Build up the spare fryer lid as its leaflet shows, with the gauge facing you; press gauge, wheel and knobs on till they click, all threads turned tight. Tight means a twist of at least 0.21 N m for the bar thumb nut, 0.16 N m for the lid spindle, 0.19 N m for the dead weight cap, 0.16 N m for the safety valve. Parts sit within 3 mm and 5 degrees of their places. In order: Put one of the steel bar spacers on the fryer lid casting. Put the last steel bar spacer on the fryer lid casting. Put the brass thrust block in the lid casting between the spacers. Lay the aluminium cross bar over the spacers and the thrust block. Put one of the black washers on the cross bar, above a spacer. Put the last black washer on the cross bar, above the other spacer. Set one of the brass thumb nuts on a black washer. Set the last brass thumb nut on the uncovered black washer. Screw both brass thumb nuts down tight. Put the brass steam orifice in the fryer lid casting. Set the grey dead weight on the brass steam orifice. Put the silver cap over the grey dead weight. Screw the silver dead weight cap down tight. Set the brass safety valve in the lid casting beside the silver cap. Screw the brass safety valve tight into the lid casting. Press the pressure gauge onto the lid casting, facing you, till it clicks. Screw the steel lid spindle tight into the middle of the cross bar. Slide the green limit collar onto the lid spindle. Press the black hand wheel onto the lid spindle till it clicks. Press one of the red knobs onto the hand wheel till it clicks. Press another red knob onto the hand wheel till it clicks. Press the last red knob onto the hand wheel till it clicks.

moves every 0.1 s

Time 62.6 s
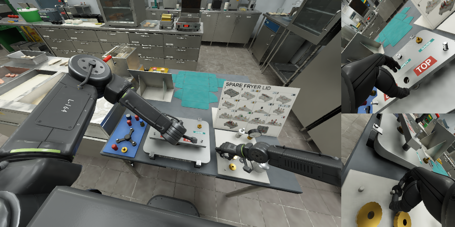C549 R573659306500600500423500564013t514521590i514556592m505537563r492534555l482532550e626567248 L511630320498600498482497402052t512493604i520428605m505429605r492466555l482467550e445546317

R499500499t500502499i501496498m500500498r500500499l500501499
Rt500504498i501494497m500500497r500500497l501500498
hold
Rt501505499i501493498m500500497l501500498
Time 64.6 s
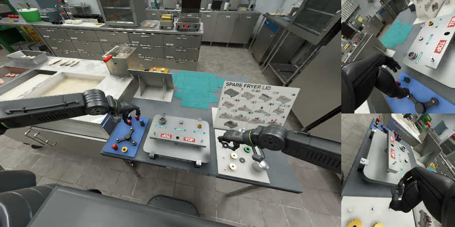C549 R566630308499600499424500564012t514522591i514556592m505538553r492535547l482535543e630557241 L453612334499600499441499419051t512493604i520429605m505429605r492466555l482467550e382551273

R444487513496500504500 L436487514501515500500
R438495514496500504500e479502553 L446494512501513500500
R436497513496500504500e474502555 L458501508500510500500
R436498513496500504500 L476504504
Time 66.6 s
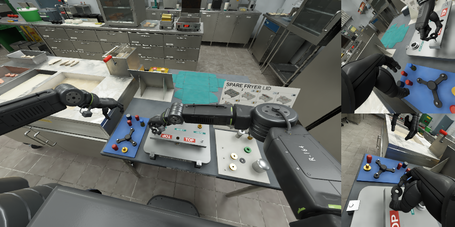C549 R481630326482596479424500564012t514522591i514556592m505538553r492535547l482535543e575569295 L433610338500600500429500429051t512493604i520429605m505429605r492466555l482467550e378555260

hold
hold
R502500499
R503500499 L502499499
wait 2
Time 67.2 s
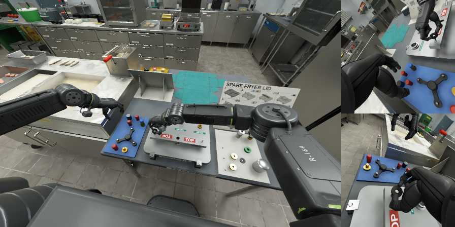C549 R481630326482596479424500564012t514522591i514556592m505538553r492535547l482535543e575569295 L434611338500600500429500429051t512493604i520429605m505429605r492466555l482467550e378555260

hold
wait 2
R501501498
R501502498
R501504498
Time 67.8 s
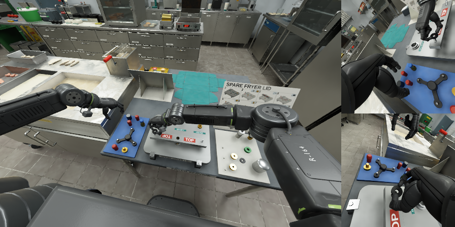C549 R481630326482596479424500564012t514522591i514556592m505538553r492535547l482535543e575569295 L434611338500600500429500429051t512493604i520429605m505429605r492466555l482467550e378555260

R500505499
R500506499
R501506499
R501506499500500500500
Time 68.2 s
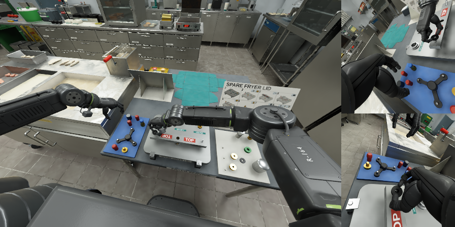C549 R481633326482596479423500564012t514522591i514556592m505538553r492535547l482535543e575571295 L434611338500600500429500429051t512493604i520429605m505429605r492466555l482467550e378555260

R501506499
R501506499 L501499498
R501506499
R501506498
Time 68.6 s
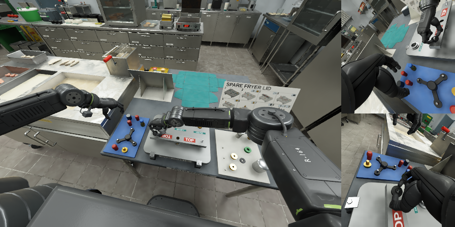C549 R481635326482596479423500564012t514522591i514556592m505538553r492535547l482535543e575572294 L434611338500600500429500429051t512493604i520429605m505429605r492466555l482467550e378555260

R501506498
R501506499
R501505499
hold
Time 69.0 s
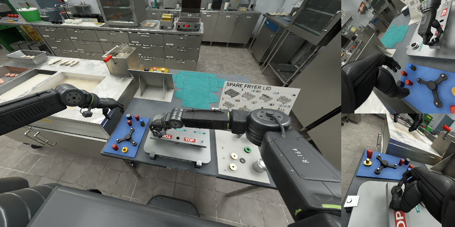C549 R481637326482596479423500564012t514522591i514556592m505538553r492535547l482535543e574573294 L434611338500600500429500429051t512493604i520429605m505429605r492466555l482467550e378555260

hold
hold
R501499498t499503498i501494498r500501500
R501498498t500501499i501498499
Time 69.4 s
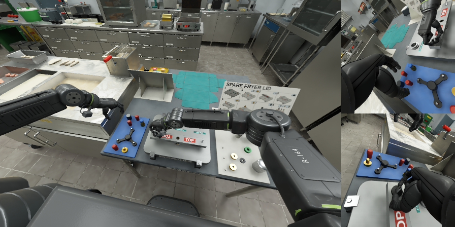C549 R481637326482596479423500564012t514522591i514556592m505538553r492536547l482535543e574574294 L434611338500600500429500429051t512493604i520429605m505429605r492466555l482467550e378555260

Rt500499500i500501500r500499500
R502496499t500498500r500499500
R506484498t500497500i499502500
R514472496t500497500i500503500e516481500
